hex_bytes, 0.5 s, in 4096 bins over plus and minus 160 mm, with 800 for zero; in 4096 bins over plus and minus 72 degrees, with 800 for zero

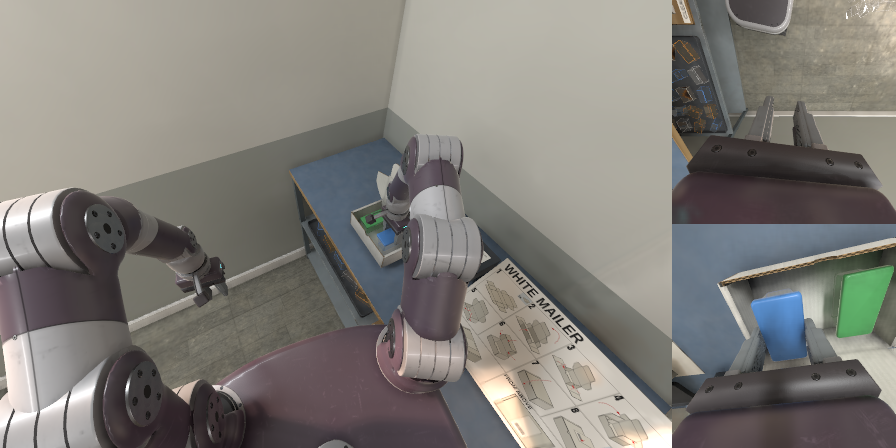R 199 748 514, 8 100 3, -46 1 89, 55. L -320 661 268, 2 100 -4, -95 0 -30, 30. Base. Head -18 53. Camera 843, 0 80 60, 100 0 0

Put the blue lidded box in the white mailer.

82380195180080080083B8058007FE800800800AF0800800800800800
